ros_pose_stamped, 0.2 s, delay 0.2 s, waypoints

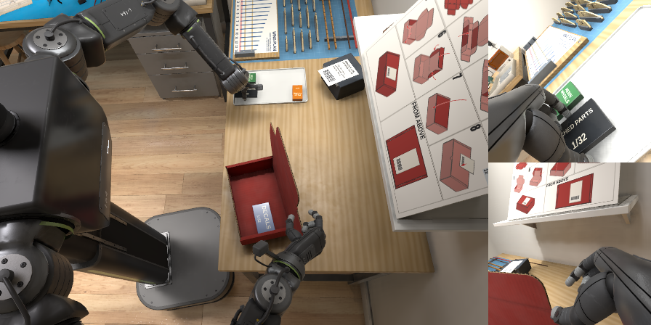R 499 -129 1052, 4 82 -57, 99 3 11, 19, tips 13 17 104, 13 61 105, 5 37 62, -8 34 56, -18 33 50. L 444 432 816, 0 0 -100, -24 -97 0, 35, tips 13 -5 105, 13 -70 105, 5 -36 62, -8 -34 55, -18 -33 50. Base. Camera 409 -300 1723, -2 44 -90, 98 -16 -10
right_pose: {position: {x: 0.4985, y: -0.1294, z: 1.0515}, orientation: {x: -0.600, y: -0.653, z: -0.354, w: 0.297}}
right_gripper: {position: 0.0187}
right_thumb: {thumb_x: 0.0128, thumb_y: 0.0174, thumb_z: 0.1044}
right_index: {index_x: 0.0129, index_y: 0.0610, index_z: 0.1052}
right_middle: {middle_x: 0.0053, middle_y: 0.0365, middle_z: 0.0623}
right_ring: {ring_x: -0.0084, ring_y: 0.0336, ring_z: 0.0559}
right_little: {little_x: -0.0182, little_y: 0.0326, little_z: 0.0503}
left_pose: {position: {x: 0.4439, y: 0.4316, z: 0.8159}, orientation: {x: -0.993, y: 0.120, z: 0.001, w: 0.001}}
left_gripper: {position: 0.0354}
left_thumb: {thumb_x: 0.0129, thumb_y: -0.0054, thumb_z: 0.1047}
left_index: {index_x: 0.0128, index_y: -0.0704, index_z: 0.1053}
left_middle: {middle_x: 0.0052, middle_y: -0.0365, middle_z: 0.0624}
left_ring: {ring_x: -0.0082, ring_y: -0.0337, ring_z: 0.0552}
left_little: {little_x: -0.0177, little_y: -0.0329, little_z: 0.0498}
base: {forward: 0.0000, left: 0.0000, turn_left: 0.000}

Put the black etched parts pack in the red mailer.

right_pose: {position: {x: 0.4988, y: -0.1298, z: 1.0514}, orientation: {x: -0.600, y: -0.654, z: -0.352, w: 0.298}}
right_gripper: {position: 0.0193}
right_thumb: {thumb_x: 0.0126, thumb_y: 0.0169, thumb_z: 0.1045}
right_index: {index_x: 0.0127, index_y: 0.0607, index_z: 0.1052}
right_middle: {middle_x: 0.0052, middle_y: 0.0366, middle_z: 0.0618}
right_ring: {ring_x: -0.0082, ring_y: 0.0337, ring_z: 0.0559}
right_little: {little_x: -0.0180, little_y: 0.0325, little_z: 0.0505}
left_pose: {position: {x: 0.4429, y: 0.4315, z: 0.8156}, orientation: {x: -0.992, y: 0.126, z: 0.001, w: 0.001}}
left_gripper: {position: 0.0155}
left_thumb: {thumb_x: 0.0127, thumb_y: -0.0131, thumb_z: 0.1047}
left_index: {index_x: 0.0130, index_y: -0.0603, index_z: 0.1049}
left_middle: {middle_x: 0.0052, middle_y: -0.0365, middle_z: 0.0614}
left_ring: {ring_x: -0.0082, ring_y: -0.0338, ring_z: 0.0553}
left_little: {little_x: -0.0184, little_y: -0.0337, little_z: 0.0493}
base: {forward: -0.0001, left: 0.0001, turn_left: 0.000}
